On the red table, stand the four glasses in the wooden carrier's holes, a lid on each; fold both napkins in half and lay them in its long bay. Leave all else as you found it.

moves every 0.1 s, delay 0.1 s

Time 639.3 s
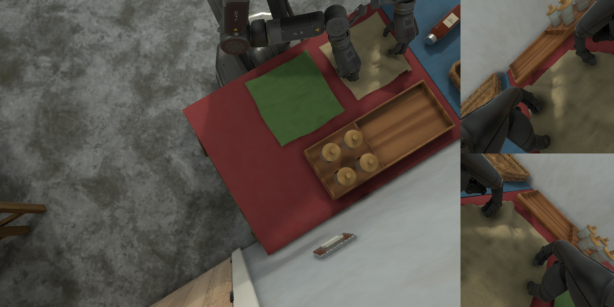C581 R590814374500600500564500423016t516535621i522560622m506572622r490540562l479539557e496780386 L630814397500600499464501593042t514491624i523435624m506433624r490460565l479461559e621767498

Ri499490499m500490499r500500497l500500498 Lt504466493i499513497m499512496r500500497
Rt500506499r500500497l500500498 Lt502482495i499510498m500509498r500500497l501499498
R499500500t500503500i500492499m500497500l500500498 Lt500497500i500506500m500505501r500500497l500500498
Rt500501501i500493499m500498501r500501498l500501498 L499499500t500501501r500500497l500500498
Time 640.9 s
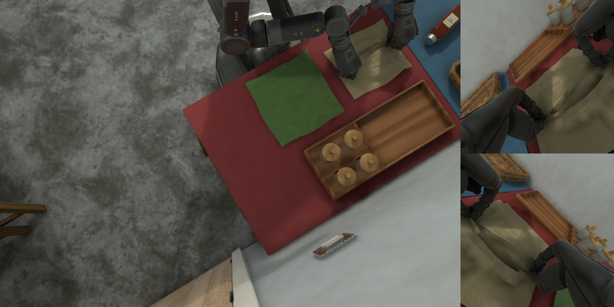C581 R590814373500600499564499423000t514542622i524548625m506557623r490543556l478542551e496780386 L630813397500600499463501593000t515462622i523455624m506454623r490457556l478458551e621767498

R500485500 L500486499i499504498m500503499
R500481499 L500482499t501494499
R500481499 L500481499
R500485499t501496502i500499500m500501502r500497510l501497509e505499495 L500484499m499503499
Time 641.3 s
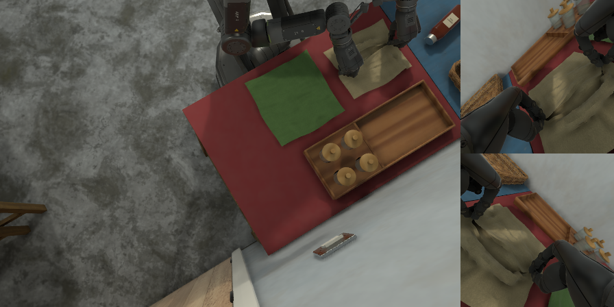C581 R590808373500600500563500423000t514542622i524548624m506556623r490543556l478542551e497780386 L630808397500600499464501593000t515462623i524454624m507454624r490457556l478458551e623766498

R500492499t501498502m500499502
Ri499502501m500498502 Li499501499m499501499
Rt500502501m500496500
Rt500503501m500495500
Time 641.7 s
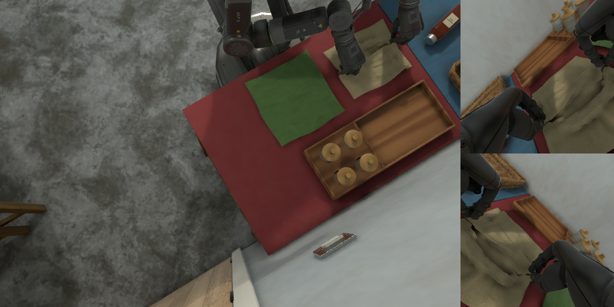C581 R590805373500600499564500423000t515540624i524550626m506555625r490540566l479539560e498779385 L630805397500600499463501593000t515461623i524453624m506454624r490457556l478458551e623766498

Rm500499500 Lt500502500i499499500m500498500r500499499
R500499499t501504499i499497499m500498499l500500499 L500499499t500503501r500500501l501501501
R500498499i500498499m500498499r500500498l500501498 L499498499r500501503l501501502
L499498498l501501503
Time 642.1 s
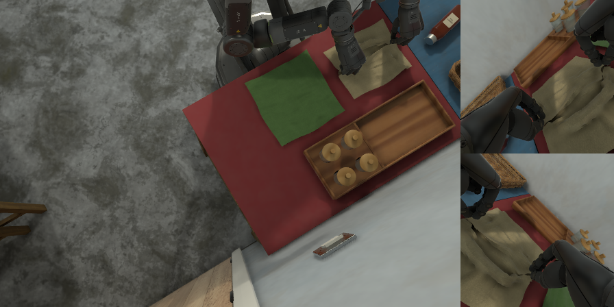C581 R590805373500600499564500423000t514542625i523550626m506552625r490540566l479539559e498779385 L630805397500600499464501593000t515463623i523451624m506452624r490457556l478459551e623766498

Ri500498499m500497499r500500497l500501498 Lt501497499i500502500m500501500r500501503
Rt501503499r500501498l500500498 L500499499t501492498i499504499m500503499r499500500l500500501
Ri499498499r500501498 Lr500499498l500500499
Rr500501498l501500498 Lt501497499i499502499m500501499l500500498
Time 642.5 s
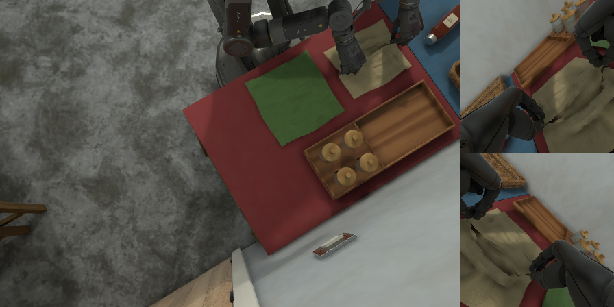C581 R590804373500600500564500423000t515542624i524550625m507551625r490541562l478540556e498779385 L630804396500600499463501593000t515461623i523452625m506453624r490458559l479459554e624766497

R502502493i499499500m500499500r500500499l501500499 L503501494t500499499i500501499m500500499r500500499
R509506481501499501500t501498500i500503501m500503500r500499501l501500501 L509506483502499500500t500501500i501495501m500495501r500502502l500500502
R514510472502499502500t500493500i501508500m500508500r500499503l500499503e511493472 L513511474503498501500t500505501i502490501m501489502r500501504l501501506
R515514470503499501500t500491500i500506499m500509500r500499503e511491469 L514514473503499501500t500506501i500492500m501488501r500501507l500501504
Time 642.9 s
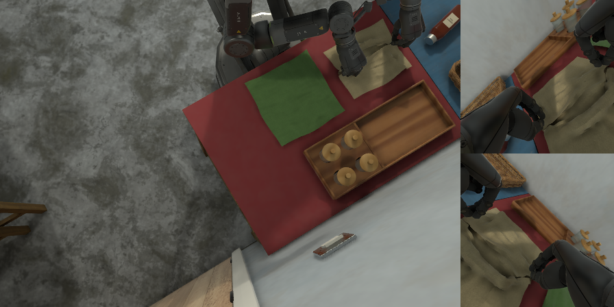C581 R592806369499600500564501423000t515541624i524552626m507553625r490540562l479540556e501778380 L632806392500600500463499593000t515462623i523449625m506449624r490459559l478459554e624767491

R511516475502499501500i500508499r500500502 L511516478503499500500t500505501i500491500r500501506
R506517486i500505500r500500502l500500502 L507517487m500496500l500500502
R504513492 L504514492500500500500
R506507490 L506506491
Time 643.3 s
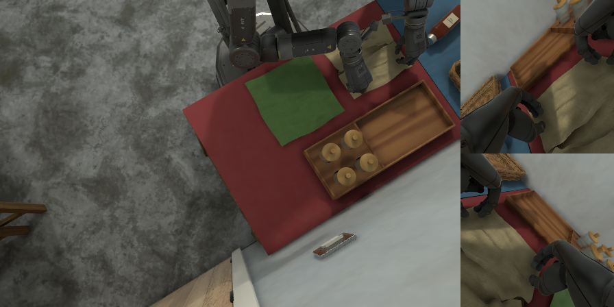C581 R597813360497600503565504424013t515533624i524560625m507561625r490540565l479539559e503776375 L637813385499600504461496592014t515468624i524439625m507439625r490460566l478460558e624769483

R508502486 L508501487
R510501483i500504501m500503501 L510501483l500501501
R510501481 L510501482m500499501
R509501481i500505501m499503501 L510500482i501496501
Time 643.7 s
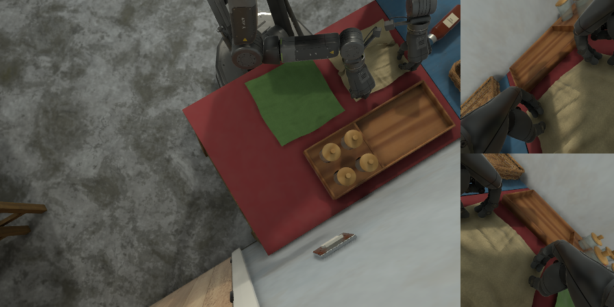C581 R600814355498600503565503424013t515531624i523559624m507560625r490540566l478539560e507775372 L640814379499600503462496592013t515468624i523441624m506440624r490460566l478461559e625768477

R506495487t500496500i501511501m499509501 L507494488t500506500i501489502m500492501
R500483498498500499500t500489500i501518501m499516501 L501482498498500499500t500512500i500482501m500484501l501500500
R495476509498500498500t500485500i500517500m500518500 L495476509497500499500t500515500i500483500m500483500
R489480518498500498500t500483500i500514500m501515500 L490480518497500499500t500516500i500485500m500484500
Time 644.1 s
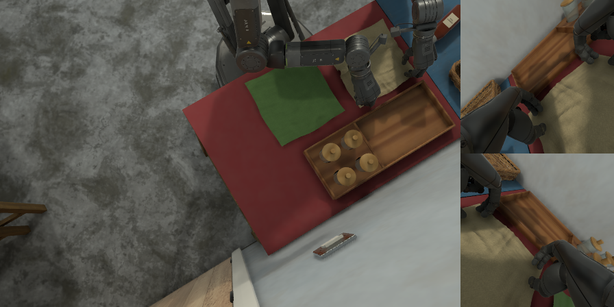C581 R602809351499600501565502424033t515524625i524573626m505572626r490540566l478539560e508775371 L642809376499600502462498592034t515476624i524427626m506429626r490460566l479461560e627768476

R486488523t500484500i500513500m501514500e489503505 L486488523t500516500i500487500m500486500
R485493524 L485493525
R487495523i500504500m500504500 L487495523
R489497521 L488496521
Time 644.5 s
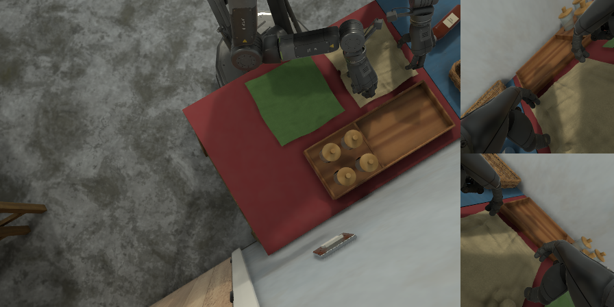C581 R597805360500600500565500424066t515507625i524588626m506588626r490540566l478539560e503776374 L637805385500600500462500592067t515494624i524412626m506412626r490460566l479461559e625768487

R491498517 L490497516
R494498509 L494499509
R497499504 L497500503
hold
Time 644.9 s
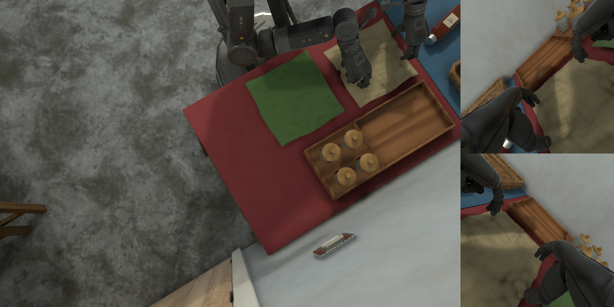C581 R593804366500600500565500424067t515506625i524588626m506588626r490540566l478539560e501777377 L633804391500600500462500592068t515495624i524412626m506412625r490460566l479461559e624767491

L500499499
hold
L500499500
hold
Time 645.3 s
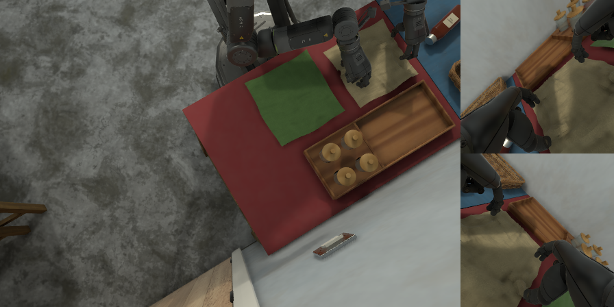C581 R593804367500600500565500424067t515506625i524588626m506588626r490540566l478539560e501777377 L633804391500600500462500592068t515495624i524412626m506412625r490460566l479461559e624767491

hold
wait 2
R500510504500497500500i500499500m500499500 L498510502500503500500t500499500i500501500m500501500
R501520507500495500500 L498520504500506500500
R501522505 L498522504
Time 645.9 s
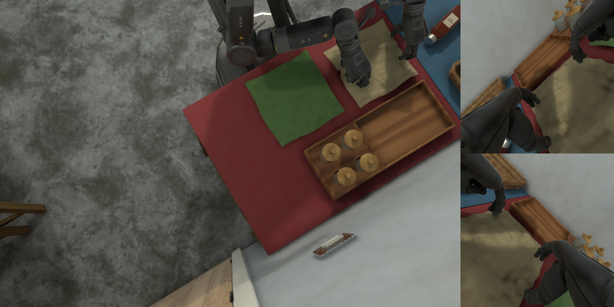C581 R594808368500600500568500426067t515506625i524588626m506588626r490540566l478539560e500777377 L633808392500600500466500594067t515494624i524412626m506412626r490460566l479461559e624767493

R500517502t500501500 L499517502
R499512500 L499512500
R499508499 L499508499
R500504499 L499504499
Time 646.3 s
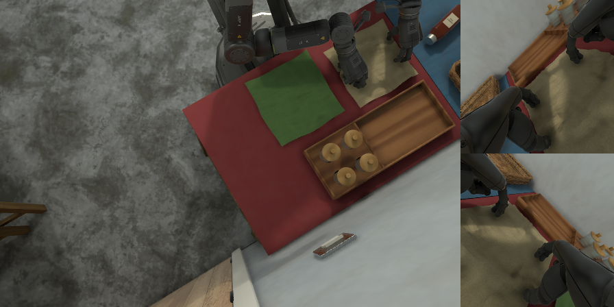C581 R594813368500600500568500427066t515506625i524587626m506587625r490540566l478539560e499778378 L633814392500600500467500594066t515494624i524413626m506413625r490460566l479461559e623768494

hold
Rm500501500 Lm500499500
hold
Rt501502500i500498500m500497500 Lt500497500i500502500m500503500
Rt501505500i500496500m500495500 Lt500495500i500504500m500505500
Ri500495500 L500503500
Lt500494500i500504500m500505500
R499503500t500505500i500495500m500495500 L499503500i500505500m500505500
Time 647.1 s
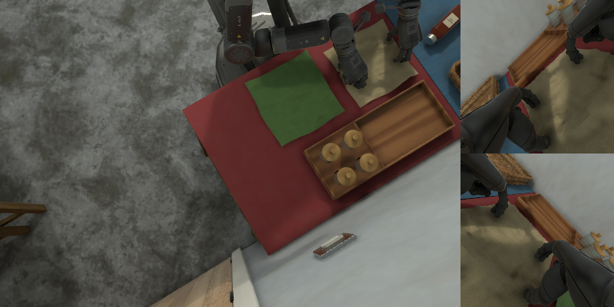C581 R594814368500600500568500427062t515507624i524584626m506584625r490540566l478539560e499778378 L633814392500600499467501594063t514493624i524415626m506416625r490460566l479461559e623768494

Rm500495500
Ri500495500 Lt501494500i500505500m500505500
Rt501505500i500495500m500495500 Li500505500m500505500
R499503500t501505500m500495500 Lt501494500m500505500
Rt501506500i500495500m500495500 Lt501494500i500505500m500505500
R499503501m500495500 Lm500505500
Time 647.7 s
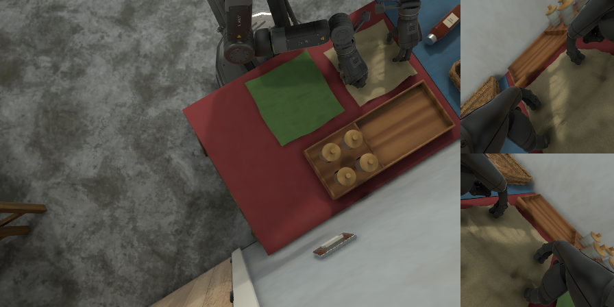C581 R594814368500600500568499427057t515508624i524581626m506580625r490540566l478539560e499778378 L633814392500600499467501594057t514491624i524418626m506421625r490460566l479461559e623768494

Ri500495500m500495500 Lt501494500i500505500m500505500
Rt500506500m500495500 Lm500505500
R500503500i500494500m500495500 Lt501494500i500505500m500505500
Rm500495500 L499503500m500505500
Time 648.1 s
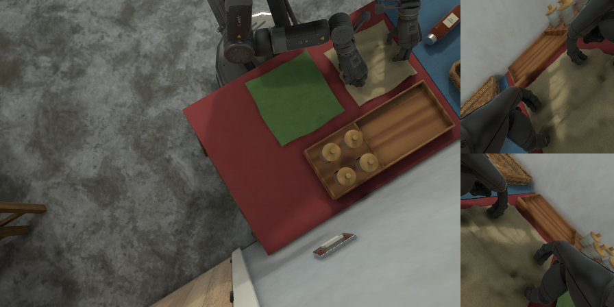C581 R594813369500600500568499427052t514510624i524580626m506575625r490540566l478539560e499778378 L633814392500600499467501594052t514489624i524419626m506427625r490460566l479461559e623768494

Rt501506500m500495500 Lm500505500
R499503501i500494500m500495500 Lt500494500i500500499m500505500
Rt501506500m500495500 L499503501m500505500
Ri500493500m500494500 Lt500494500m500501500
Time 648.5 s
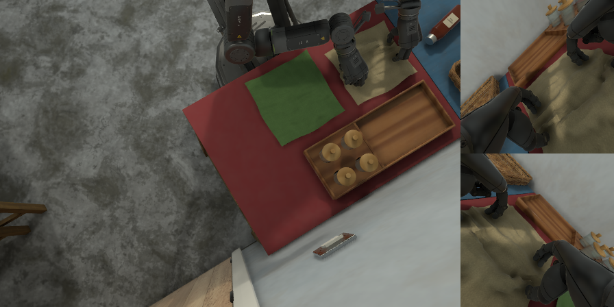C581 R594813368501600499568499427045t515514624i524577626m506570626r490540566l478539560e499778378 L633814392500600499467501594047t514487624i524421625m506430626r490460566l479461559e623768494

R499503501t500505500i500493499m500494499 L499503501t501494500
Rt500505500i499492499m500494499
Rt500505500i499492500m500494500 Lt501494500
Rt501505500i500495500m500496500
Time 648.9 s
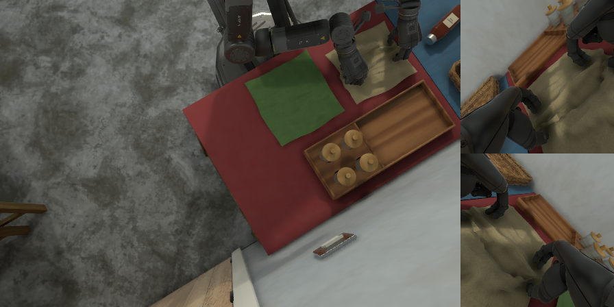C581 R594813369500600500568500427034t514518624i524570625m506563625r490540566l478539560e499778379 L632814392500600499467501594045t514484624i524420625m506429626r490460566l479461559e623768494

Rt501506500i500494500m500495500 Lm500501500
R499503500t501506500i500493499m500495500 Lt501498500
Rt500507500i500495499m500495500 Lt501487498i499506500m500507498r500500499l500500499
Rt500507500i500498499m500495500 L499502500t502475494i499512499m500512496r500500497l500500497
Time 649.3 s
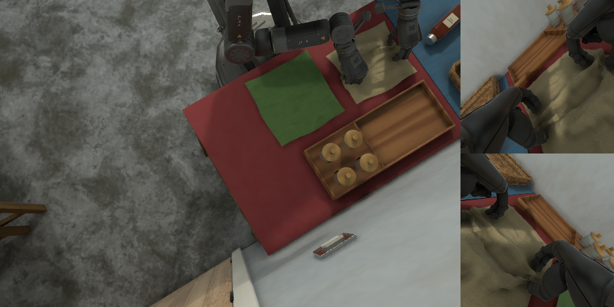C581 R594813369501600500568499427025t515522625i524567626m506557625r490540566l478539560e499778379 L632814392500600500467500594044t514484625i524420625m506429626r490460566l479461559e623768494

R499502499t501507500m500495500 Lt504466490i499516498m500515494
Rt501507500m500495500 Lt503473492i499514498m500512496r500500497l501500497
R500502498t501503499m500494499 Li499511498m500509498r500500497
Rm500494500 Lt500492498i499509498m499508499r500500497l501499498
